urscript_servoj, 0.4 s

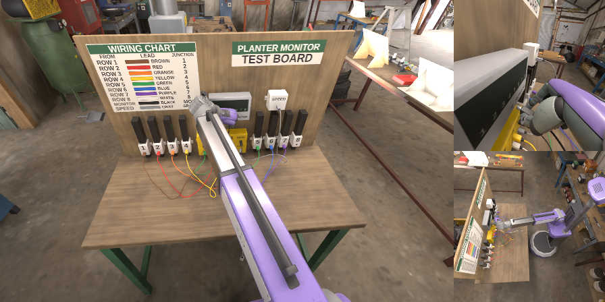R joints -10 97 225 -50 -83 117, 840 -16 1137, 51 -15 -85, -13 -99 10, 0, tips 17 38 122, 16 63 122, 7 32 69, -8 28 63, -17 31 56. Torso joints 705. Base. Camera 39 156 1692, 72 -14 -67, -19 -98 0
servoj([-0.1792, 1.6899, 0.225, -0.8761, -1.4523, 2.0495])
rq_move(255)
set_thumb([0.017, 0.038, 0.122])
set_index([0.016, 0.063, 0.122])
set_middle([0.007, 0.032, 0.069])
set_ring([-0.008, 0.028, 0.063])
set_little([-0.017, 0.031, 0.056])
set_torso([0.705])
set_base([0.000, 0.000, 0.0000])

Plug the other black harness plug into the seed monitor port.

servoj([-0.1732, 1.6875, 0.229, -0.8711, -1.4262, 2.0230])
set_thumb([0.018, 0.053, 0.116])
set_index([0.018, 0.046, 0.117])
set_ring([-0.009, 0.029, 0.062])
set_little([-0.016, 0.031, 0.056])
set_base([0.000, 0.000, 0.0001])
